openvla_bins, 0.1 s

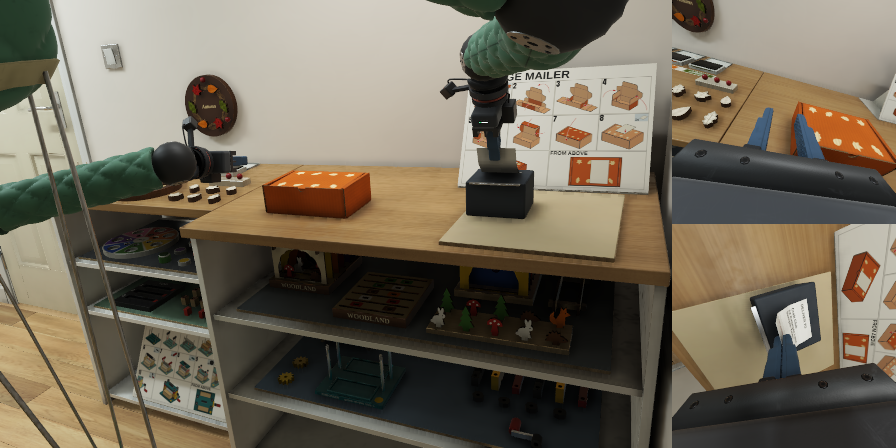R 318 -142 1096, 26 75 61, 40 -66 64, 0. L -236 -149 1290, 43 -13 89, 90 4 -43, 31. Base. Camera 400, -9 -94 -33

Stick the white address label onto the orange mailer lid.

129 120 129 128 128 128 0 128 128 128 128 128 128 72 128 128 128
